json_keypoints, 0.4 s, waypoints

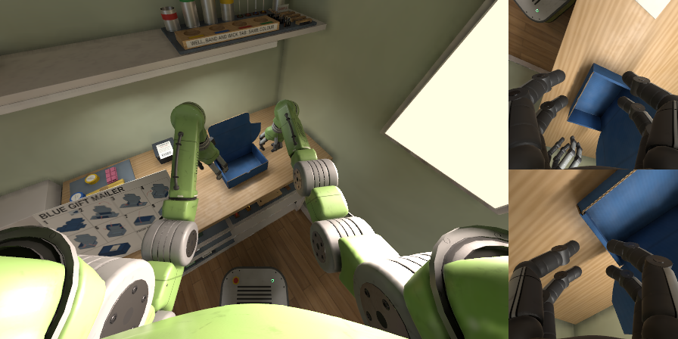R 699 -73 1012, 17 21 -96, 1 98 21, 32, tips 19 -24 146, 18 24 147, -18 24 147, -18 -24 146. L 486 162 1117, 6 -4 -100, 55 84 0, 68, tips 19 42 147, 18 -42 147, -18 -41 147, -18 41 147. Base. Head 0 55. Camera 105 0 1659, 57 0 -82, 0 -100 0
{"right": {"points": [678.6, -97.6, 1127.3, 698.5, -98.4, 1006.1, 699.2, -47.6, 1017.1], "thumb": [18.6, -23.7, 146.5], "index": [18.4, 24.2, 146.6], "middle": [-18.4, 24.4, 146.5], "ring": [-18.4, -23.7, 146.4]}, "left": {"points": [478.4, 166.5, 1236.4, 509.7, 198.8, 1116.8, 461.4, 125.4, 1116.6], "thumb": [18.6, 42.2, 146.7], "index": [18.4, -41.6, 146.8], "middle": [-18.4, -41.3, 146.9], "ring": [-18.4, 41.4, 147.0]}, "base": [0.0, 0.0, 0.000], "head": [0.000, 0.962]}

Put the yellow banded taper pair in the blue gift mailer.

{"right": {"points": [678.2, -95.3, 1127.3, 698.3, -96.6, 1006.1, 699.4, -45.4, 1017.1], "thumb": [18.6, -23.6, 146.9], "index": [18.4, 24.0, 146.6], "middle": [-18.4, 24.3, 146.6], "ring": [-18.4, -23.1, 146.6]}, "left": {"points": [478.4, 167.5, 1236.6, 509.6, 199.4, 1116.8, 461.3, 125.7, 1117.0], "thumb": [18.7, 42.4, 146.7], "index": [18.4, -41.9, 146.8], "middle": [-18.4, -40.9, 146.7], "ring": [-18.4, 41.8, 147.0]}, "base": [15.6, 98.4, -0.147]}
